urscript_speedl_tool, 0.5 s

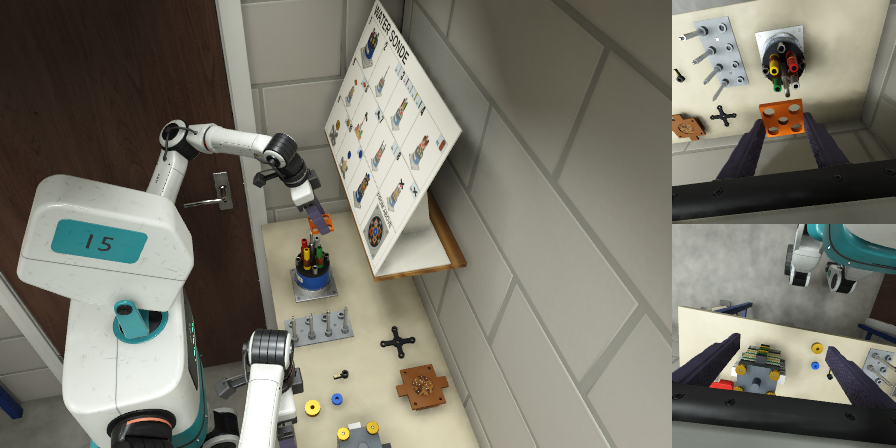R -98 992 436, 0 100 0, -25 0 97, 128. L -32 983 963, 34 94 7, -21 0 98, 57. Base. Camera 1254, 0 72 70, 100 -1 0

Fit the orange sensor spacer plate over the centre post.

speedl(in_tool([0.000, 0.000, 0.000, 0.00, 0.00, 0.00]), a=5) # right
rq_move(0) # right
speedl(in_tool([0.076, 0.020, 0.091, 0.00, 0.00, 0.00]), a=5) # left
rq_move(161) # left
set_base([0.000, 0.000, 0.000])
